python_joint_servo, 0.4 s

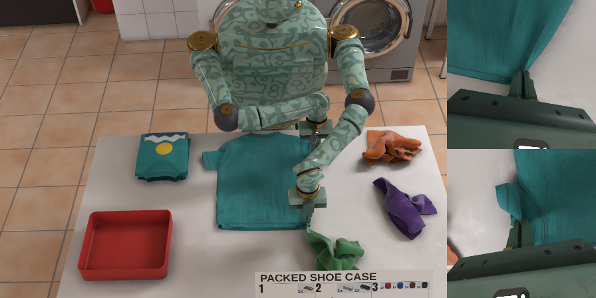R joints 92 -12 -91 93 -139 112 66, 358 138 22, 0 1 -100, 3 -100 -1, 3. L joints 104 8 -105 52 127 -93 72, 649 88 15, 0 0 -100, -3 100 0, 4. Torso joints 211. Base. Camera 1773 -24 1455, -70 -8 -71, -3 100 -8
right.servo_j([1.605, -0.204, -1.583, 1.619, -2.420, 1.959, 1.152])
right.gripper.move(0.003)
left.servo_j([1.813, 0.144, -1.834, 0.905, 2.214, -1.619, 1.262])
left.gripper.move(0.004)
torso.move(0.211)
base.move(0.000, 0.000, 0.000)

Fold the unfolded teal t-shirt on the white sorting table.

right.servo_j([1.668, -0.153, -1.535, 1.697, -2.378, 2.011, 1.147])
left.servo_j([1.863, 0.147, -1.881, 0.974, 2.197, -1.577, 1.304])
left.gripper.move(0.000)
